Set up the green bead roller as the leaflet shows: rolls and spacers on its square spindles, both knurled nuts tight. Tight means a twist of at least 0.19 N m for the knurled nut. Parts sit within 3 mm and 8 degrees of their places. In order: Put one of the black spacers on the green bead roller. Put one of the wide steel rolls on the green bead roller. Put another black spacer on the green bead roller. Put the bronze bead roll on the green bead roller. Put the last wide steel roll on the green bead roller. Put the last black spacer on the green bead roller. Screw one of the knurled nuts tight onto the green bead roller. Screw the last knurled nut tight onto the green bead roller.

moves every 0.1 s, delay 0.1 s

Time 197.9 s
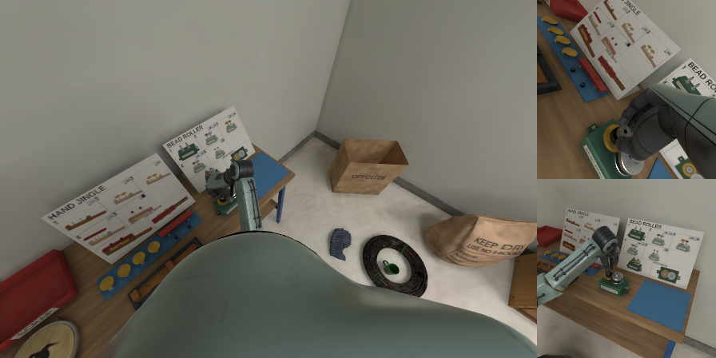C556 R439684348499600501406499534017t519537648i530573649m508573650r487552568e486663267

R500501500500518500500
R500500500500518500500
R500500500501519500500
R500500500501517500500
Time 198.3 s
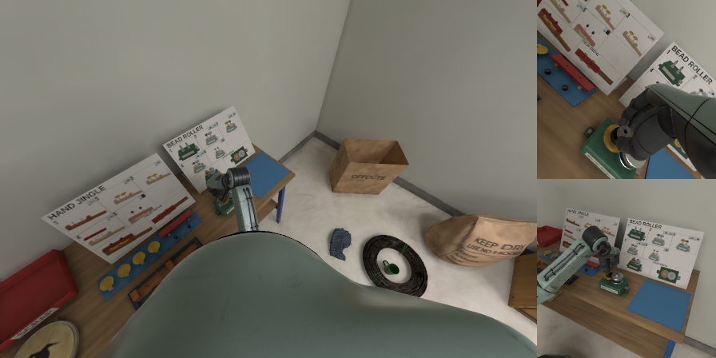C556 R439684348499600501419499559017t519537648i530573649m508573649r487552568e487665260

R500500500500510500500
hold
hold
R500502500t501510498i500495499m500494498
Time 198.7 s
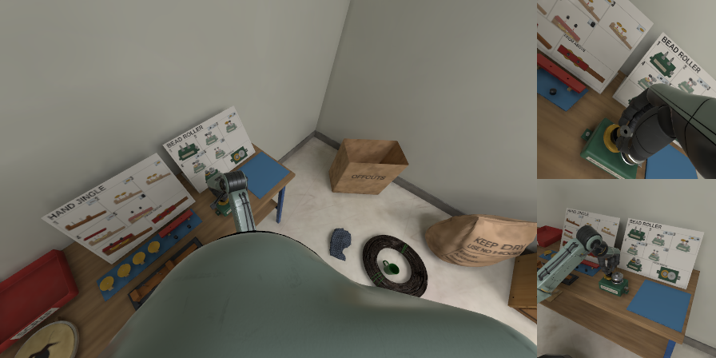C556 R439684348499600501427499569017t518537648i530573649m508573649r487552568e487665256

R500503498499500499500t500503499i500498499m500498499
R499503490t500499500i500501500m500501500
R500504484499500500500
R512503492i500501500m500498499
R522502507t500498500m500494498
